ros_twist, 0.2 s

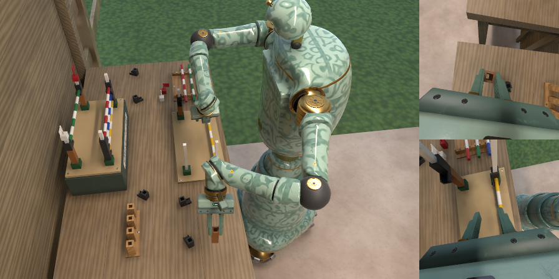R 393 -35 121, 2 -51 -86, -100 -4 0, 38. L 420 498 136, 7 50 -87, 99 -13 0, 21. Base. Camera 517 1054 1188, -9 -67 -74, -99 14 0

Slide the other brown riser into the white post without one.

right_twist: {linear: {x: 0.133, y: -0.127, z: 0.160}, angular: {x: -0.08, y: -0.03, z: 0.42}}
right_gripper: {position: 0.038}
left_twist: {linear: {x: 0.028, y: -0.158, z: 0.168}, angular: {x: -0.01, y: -0.02, z: 0.07}}
left_gripper: {position: 0.013}
cmd_vel: {linear: {x: 0.000, y: 0.000}, angular: {z: 0.00}}
